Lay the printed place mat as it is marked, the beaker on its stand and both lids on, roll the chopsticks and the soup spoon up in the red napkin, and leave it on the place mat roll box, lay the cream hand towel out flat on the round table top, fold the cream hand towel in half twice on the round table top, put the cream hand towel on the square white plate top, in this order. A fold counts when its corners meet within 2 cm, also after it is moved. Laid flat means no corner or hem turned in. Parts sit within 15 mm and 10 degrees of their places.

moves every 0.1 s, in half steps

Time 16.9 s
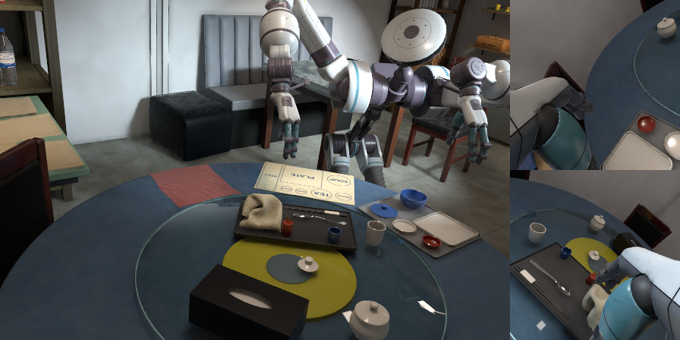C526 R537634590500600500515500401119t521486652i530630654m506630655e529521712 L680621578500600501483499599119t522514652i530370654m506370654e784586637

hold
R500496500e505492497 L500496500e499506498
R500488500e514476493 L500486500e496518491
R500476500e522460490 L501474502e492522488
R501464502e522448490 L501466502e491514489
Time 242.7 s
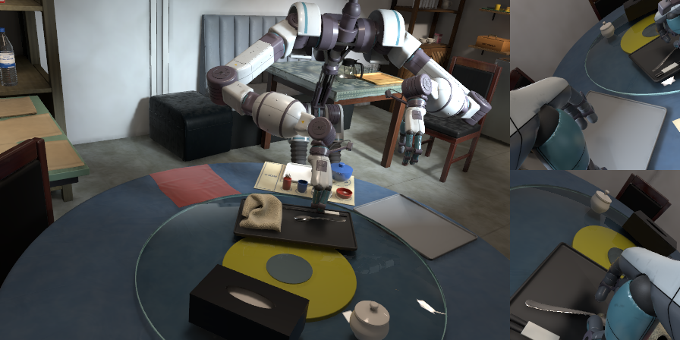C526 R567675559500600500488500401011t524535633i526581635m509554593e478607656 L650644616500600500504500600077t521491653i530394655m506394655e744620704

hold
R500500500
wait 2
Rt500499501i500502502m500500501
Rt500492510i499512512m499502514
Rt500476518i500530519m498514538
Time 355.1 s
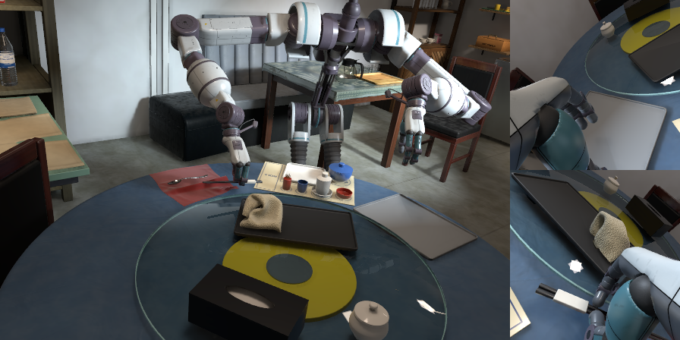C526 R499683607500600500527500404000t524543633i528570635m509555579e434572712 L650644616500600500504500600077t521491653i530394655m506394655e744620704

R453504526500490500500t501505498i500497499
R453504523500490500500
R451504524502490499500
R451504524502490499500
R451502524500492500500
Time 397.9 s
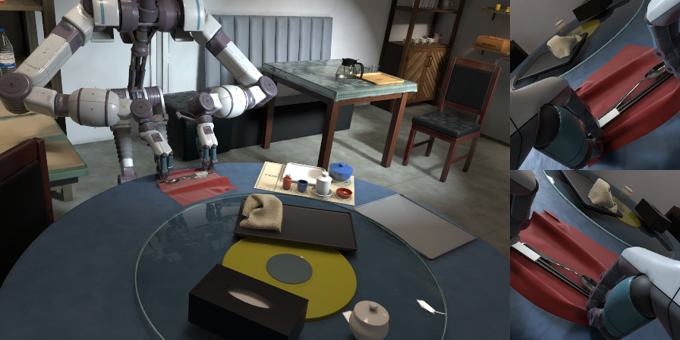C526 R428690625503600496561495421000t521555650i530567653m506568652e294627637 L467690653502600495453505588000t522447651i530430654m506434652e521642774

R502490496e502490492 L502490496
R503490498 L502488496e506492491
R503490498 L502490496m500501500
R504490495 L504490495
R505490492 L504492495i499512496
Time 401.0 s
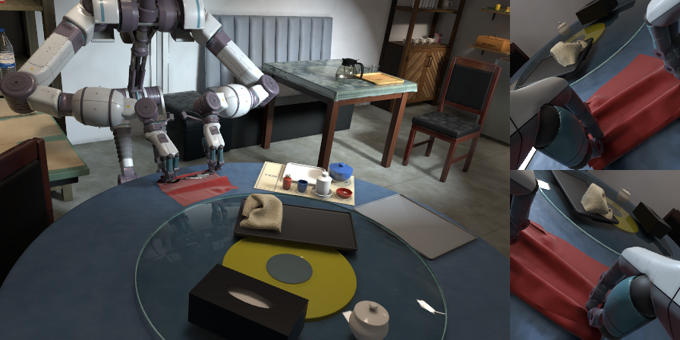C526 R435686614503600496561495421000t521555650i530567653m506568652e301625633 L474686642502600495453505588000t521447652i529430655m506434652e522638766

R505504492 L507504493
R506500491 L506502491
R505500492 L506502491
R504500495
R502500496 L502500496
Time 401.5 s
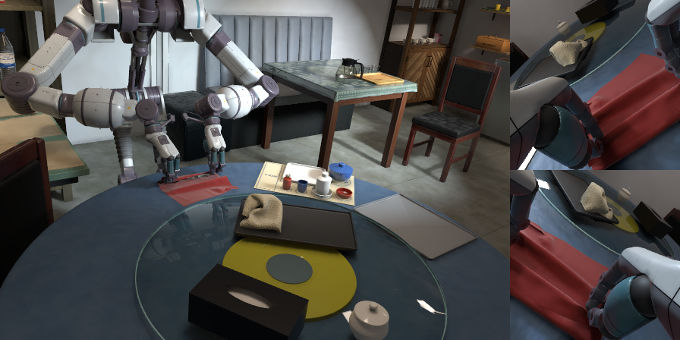C526 R436686612503600496561495421000t521555650i530567653m506568652e302625632 L475687641502600495453505588000t521448652i529430655m506434652e522639765

hold
hold
hold
hold
R499498503t502506498i499494498 L499498503t502489496i500511496m500501500
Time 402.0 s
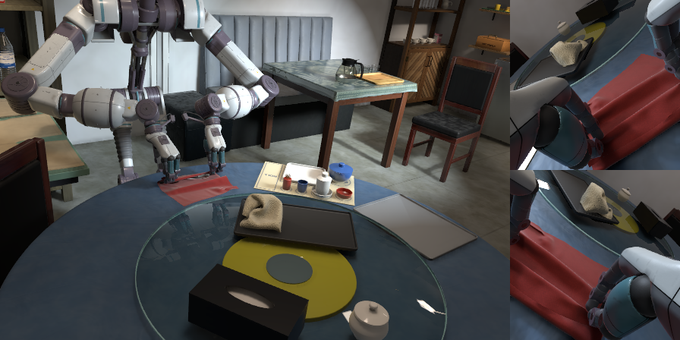C526 R436686612503600496561495421000t521555650i530567653m506568652e302625632 L475687640502600495453505588000t521447652i529430655m506434652e522639765

R498496504t501499501i499498500m500501501 L497496507t501496499i500506498m500498501
R496496505t500488503i500507501m500507502 L495496508t500507501i500498500m500493502
R494496506i500505501m500505502 L495496508t500507502i500499500m500495502
R494496506t500488502i500508501m500506501 L497496507t500511501i500495500m500494501
R496496505t500496501i500502501m500501500 L497494507t500505501i500498500m500498501
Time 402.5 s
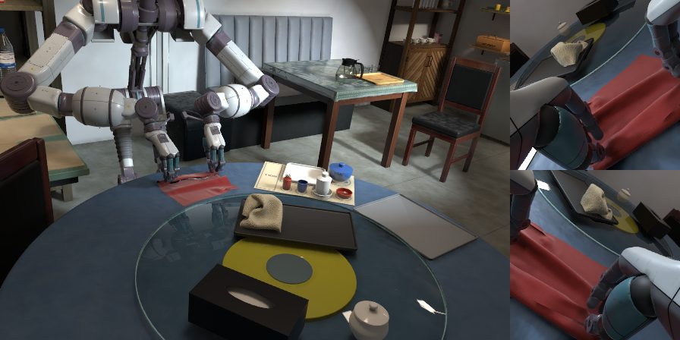C526 R435685614503600496561495421012t521542653i530575655m506575654e301625632 L475686642502600495453505588008t521456653i529428654m506428654e522639766

R496498505t500495500i500504500m500504500 L497496507t500505500i500495500m500496500
R496498505t500499500i500501500m500501500 L497498507t500501500i500498500m500498500
R495498503t500496500i500504500m500504500 L497498507t500504500i500495500m500495500
R496498505t500498500i500501500m500501500 L496498505t500501500i500499500m500498500
R496500505t500495500i500504500m500504500 L496500505t500505500i500496500m500496500
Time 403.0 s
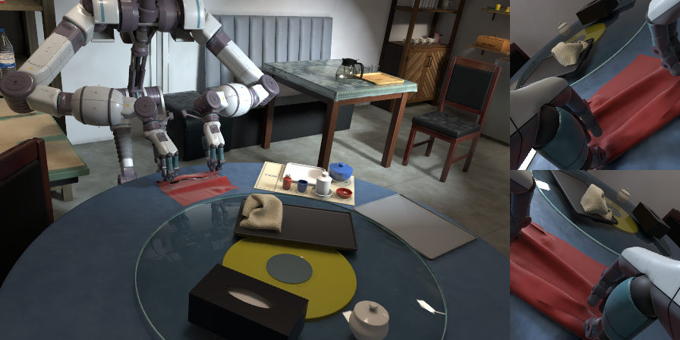C526 R434685615503600496561495421019t521538653i530578655m506578654e300624633 L474685644502600495453505588017t521460653i530423654m506423654e522638767

R496500505t501499500i500501500m500501500 L495500508t500502500i500499500m500499500
R494500506t501496500i500504500m500504500 L495500508t500505500i500496500m500496500
Rt500494500i500507500m500507500 L496500505t500507500i500493500m500493500
R498502504t500490500i500510500m500510500 Lt500510500i500490500m500490500
Rt500492500i500508500m500508500 Lt500509500i500491500m500491500
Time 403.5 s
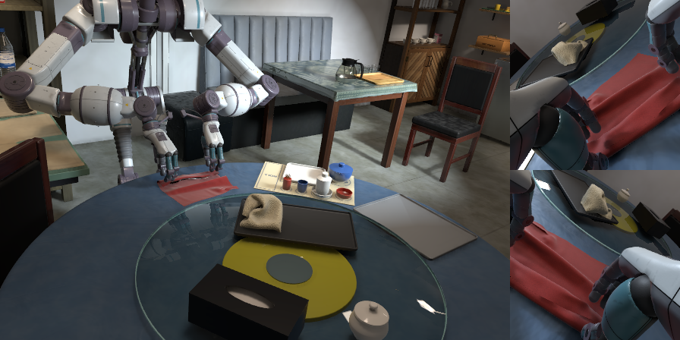C526 R433685616503600496561495421035t521531653i530586655m506586654e299624633 L473685645502600495453505588033t521469653i530415654m506415654e522639768

L500500500
hold
hold
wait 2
R502498499 L502498499
R504494495 L502494496
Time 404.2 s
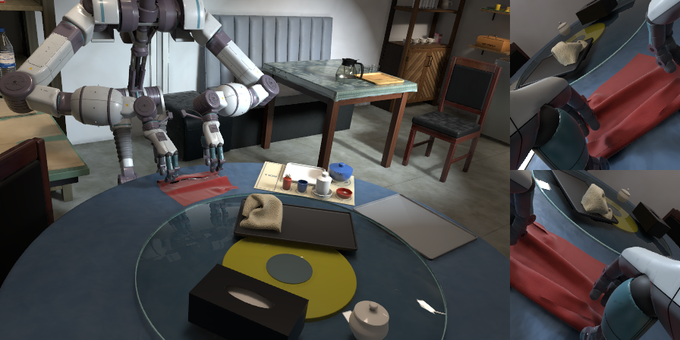C526 R433685616503600496561495421043t521526653i530590655m506590654e299625633 L473685645502600495453505588044t521474653i530410654m506410654e522639768

R506490491 L505490492
R508488487t500503500i500498500m500498500 L507486488t500498500i500501500m500502500
R514488481t500506500i500495500m500495500 L512486482t500494500i500505500m500505500
R520488475500498500500t500505500i500495500m500495500 L516486477500498500500e506488480
R527492468t500502500i500499500m500499500e523490485 L520490472t500495500i500505500m500505500
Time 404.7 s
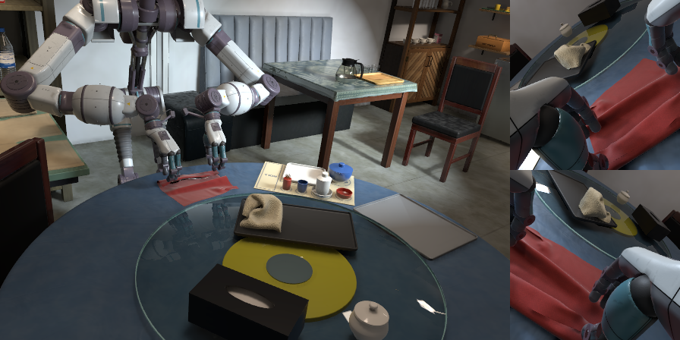C526 R437682611503600496561495421034t521531653i530586655m506586654e302624632 L476682641502600495452505588034t521469653i530414654m506414654e523637765

R530496461500496500500t500506499i500496499m500498499 L523492469t500496500i500505500m500505500
R531498460t500499500i500499500m500499500 L526498464503498501500t500496500i500504500
R533498459501496502500t500503500i500496500m500498500 L528500463m500501500
R532500458501496502500t500498501i500500501m500500501 L529498460t501500500m500501500
R534500457500496500500i500501500 L529500460t500499500i500501500
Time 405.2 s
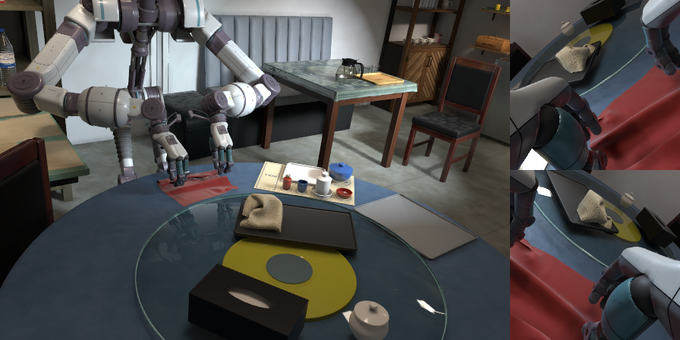C526 R445682601502600497564497423031t521532653i530583655m506585655e310622628 L483681631502600497451504587026t522465653i530419654m506418654e523636759

R533500459500496500500e533492488 L530500461501498502500t501494498i500504499m500503499
R533500459m500499500e535490487 L530500461t500499500i500501500m500501500
R533500462500496500500 L525502465i500499500
R526508466 L521508470500498500500
R521510474 L518510476
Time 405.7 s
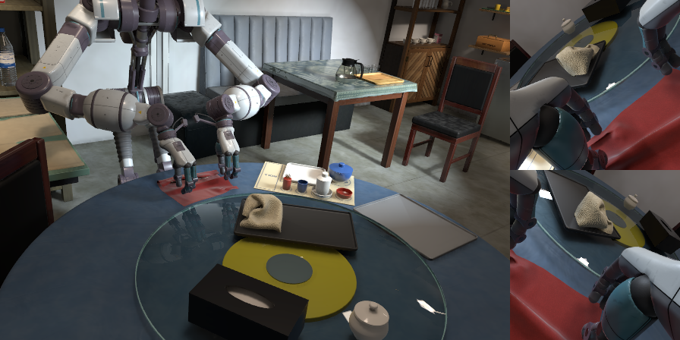C526 R453682592501600498566498425032t521532654i530585655m506584655e319621625 L489682623501600498450502586024t522464653i530419654m506420654e522635753

R514512481 L514512481
R508516487 L508516487
R506514491500500500500 L506514491e500498493
R506512494 L503510493500500500500
R502508496 L502506496
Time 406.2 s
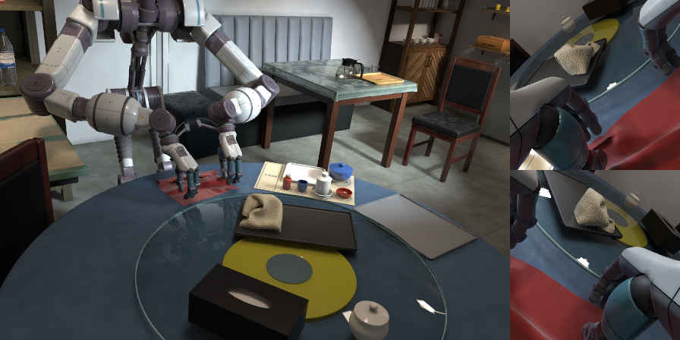C526 R455686589501600498566498425032t521532654i530585655m506584655e322622626 L491685620501600498450502586024t522464653i530419654m506420654e522635751

R501504497 L499504498
L500502500
hold
hold
Re499484491
Re500462481
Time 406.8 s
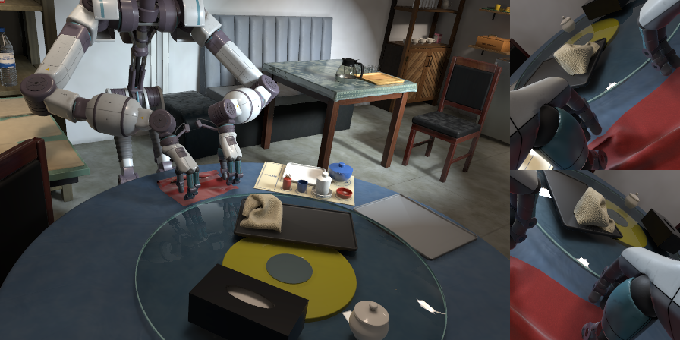C526 R455686589502600498566498425032t521532654i530585655m506584655e322621625 L491685620501600498450502586024t522464653i530419654m506420654e521635751

R500498500e501446473
Re505442471
Re506444472
Re507442474
Re510442475
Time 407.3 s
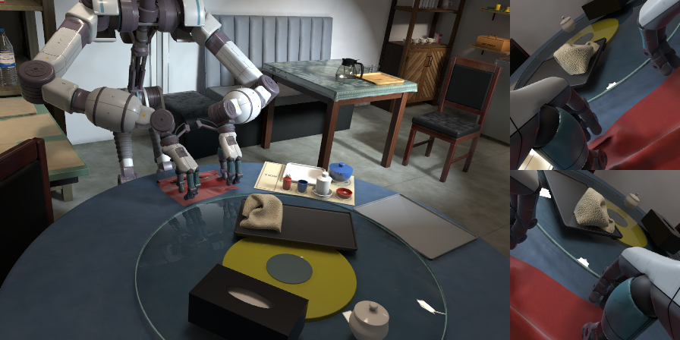C526 R455686589502600498566497425032t521532654i530585655m506584655e323608618 L491685620501600498450502586024t522464653i530419654m506420654e521635751

R500500500e512442478
Re515442479
Re516440480
Re518442481
R500500500e521440484
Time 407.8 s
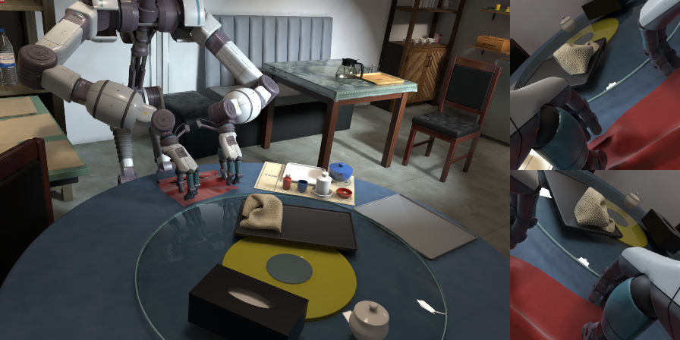C526 R455686589502600498566497425032t521532654i530585655m506584655e327593613 L491686620501600498450502586024t522464653i530419654m506420654e521635751

Re520446487
hold
hold
hold
hold
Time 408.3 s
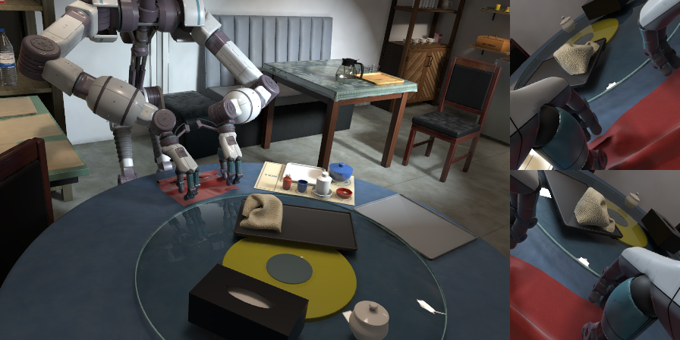C526 R455686589502600498566497425032t521532654i530585655m506584655e330587611 L491685620501600498450502586024t522464653i530419654m506420654e521635751

hold
hold
R500502500 L500504500
R500504500 L500506500
R500508500 L500510500
R500510500 L500510500
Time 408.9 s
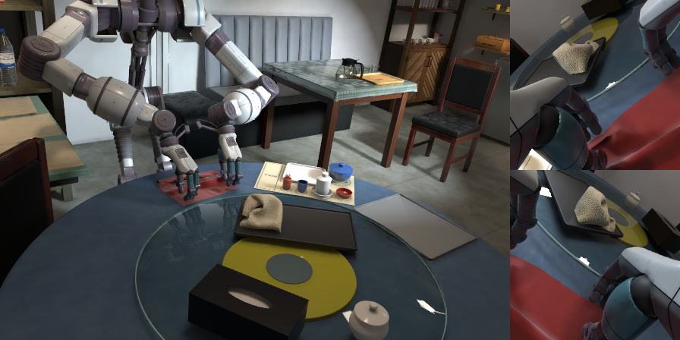C526 R455687589502600498566497425032t521532654i530585655m506584655e330587612 L491687620501600498450502586024t522464653i530419654m506420654e521635751

R500510500 L500512500
R500510500 L500512500
R500508500 L500510500
R500508500 L500510500
hold
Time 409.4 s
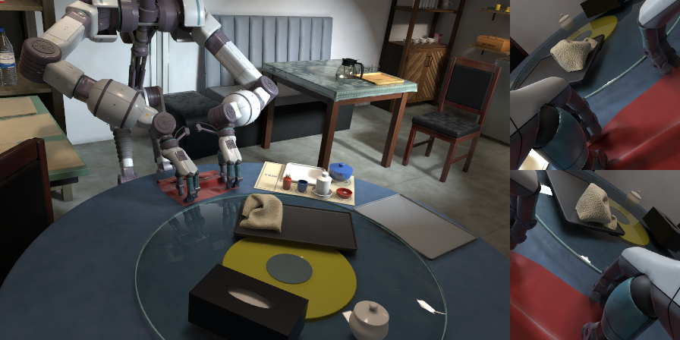C526 R455689588502600498566497425032t521532654i530585655m506584655e330589612 L491689620501600498450502586024t522464653i530419654m506420654e520636751

hold
hold
R500502500 L500502500
R500504500
Re502494499 L500504500
hold
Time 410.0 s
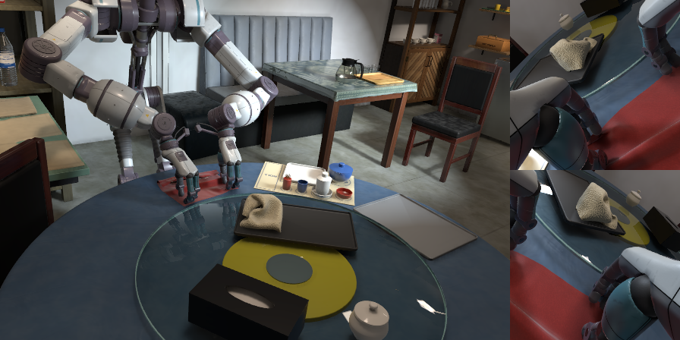C526 R455690588502600498566497425032t521532654i530585655m506584655e331589612 L491690620501600498450502586024t522464653i530419654m506420654e520637751

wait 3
R500504500
Rt500500499 L500502500
R500506500 L500504500
hold
R500504500
hold
Lt500501500
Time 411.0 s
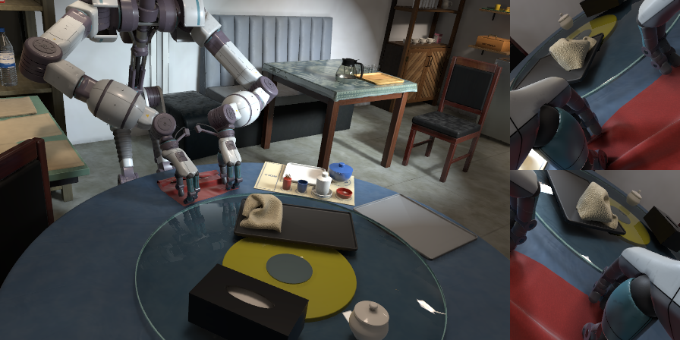C526 R455690589501600498566498425032t521532653i530585655m506584655e331588612 L491690620501600498450502586025t521465653i530419654m506420654e520637751

Rt501500501
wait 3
L500504500
L502506499
hold
hold
Rt501499500
hold
hold
R498504501t501500500m500499500 Li500499500
Rt500504499i500497499m500498499 Lt500495499i500502499m500502499
R497504502t501509498i500494499m500496499 Lt501489498i500506499m500504499
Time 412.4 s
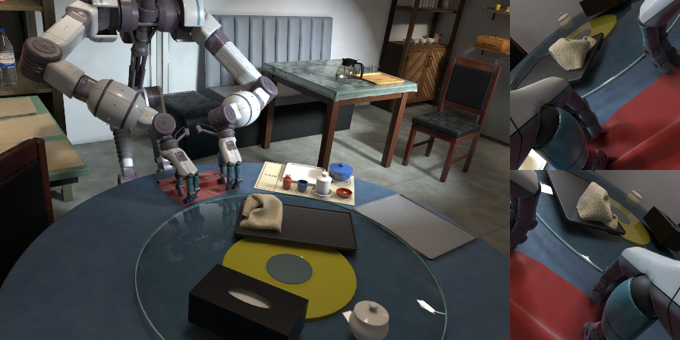C526 R455690589501600498566498425030t521533653i530584654m506583655e331588612 L491690620501600498450502586025t521465653i530419654m506420654e520637751

R498504504t501510498i500494499 L502506499t501483495i500510497m500505498
Rt501513497i500493498m500496498 Lt501485496i500509498m500504499
R497502502t501508498i500495499m500497499 L501502497m500504499
R497500502t501509498i500494499m500496499 L501500497i500503500
R496500505 Lt500497500i500503500m500503500
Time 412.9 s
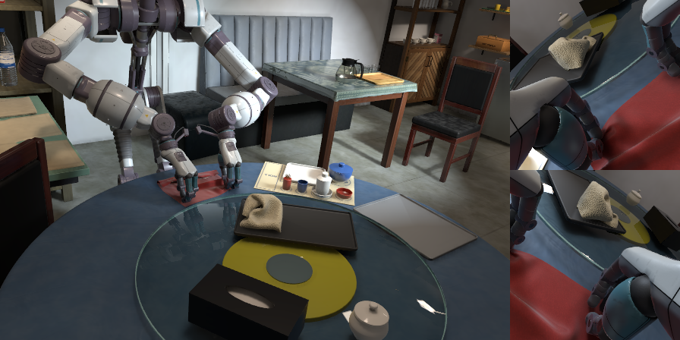C526 R454690590502600498566497425007t523548650i530574652m506577653e330589612 L491691619501600498450502586000t523447649i530430652m506427652e520637751

R498500504t500505499i500496499m500497500 L502500499
R497502502t500504499i500496499m500497500 Lt501496499i500504499m500503500
R497500502m500497500 L502500499t501495499i500505499m500503500
R498500504t500503500i500497500m500497500
R498500504t500503500m500497500 L502500499i500505499m500502500
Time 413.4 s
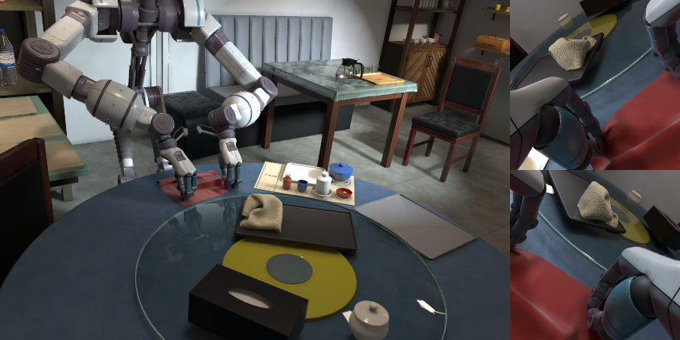C526 R453690590502600498566497425000t523553649i530570652m506573652e329589612 L492691619501600498450502586000t523446649i530431652m506430652e520637751

R498500504t500504500i500497500 Lt501494498i500506498m500502499
R497500502t500505499i500495499m500497500 L501500497m500502500
R498500504m500497500
R498502504t500506498i499494498 Lm500501500
R498500504i499494498m500498499 L502502499t501493498i499507498m500501500
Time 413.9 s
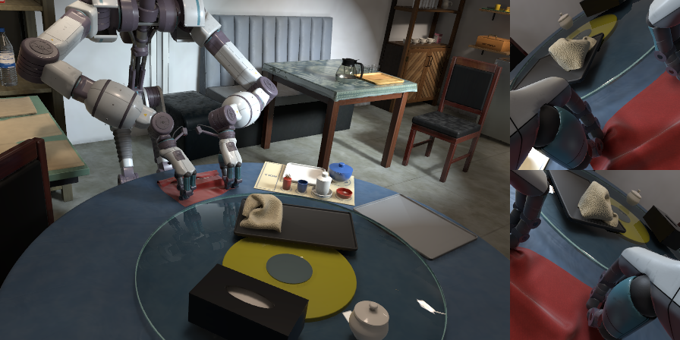C526 R453690591502600498566497425000t523554650i530569653m506568653e328589612 L492691619501600498450502586000t523446650i530432653m506433652e520637751

Rm500498499
Rt501506498i500493498
Rm500499500 Lm500502500
Lt501492497i500508497
Rt499493504i500502502m500502503
Rt499495504i500500502m500500503
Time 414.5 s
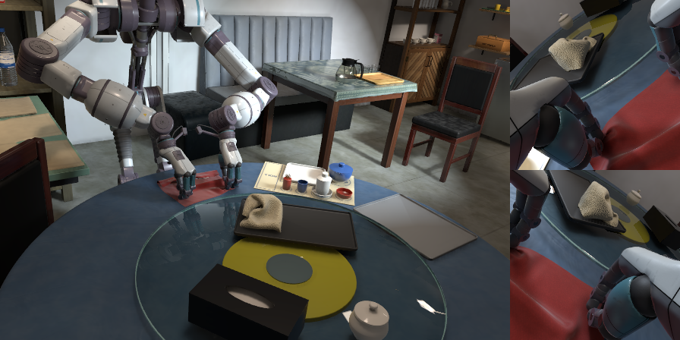C526 R452690591502600498566497425000t522553651i530569654m506567653e328589612 L492691618501600498450503586000t522446650i529432653m506435652e520637751

Rt499497503i500498501m500498502
Rt500502501i500495500m500495500
Rt500505500i500494500m500494500
Ri500494500m500495500
R500500500m500499499
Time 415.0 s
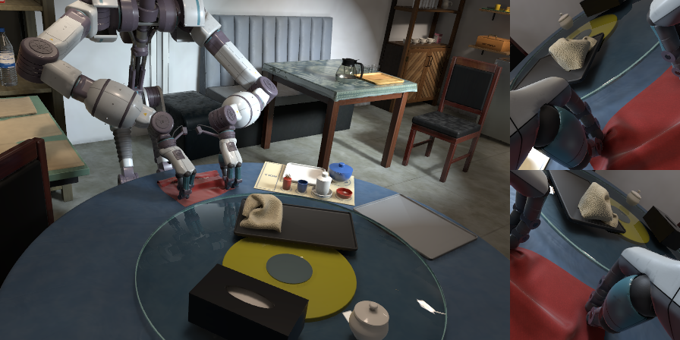C526 R452690592502600498566497425000t521552654i530567656m506562655e328589612 L492691619501600498450503586000t522445650i530432653m506435652e520637751

R500498500t501512496i500490496m500496498
R500492500t502520493i499487495m501494497
R501490497t502516494i499491496m500496498
R502492496501498502500t502502498i500505501m500509501
R504496495t502490499i500517501m500519501
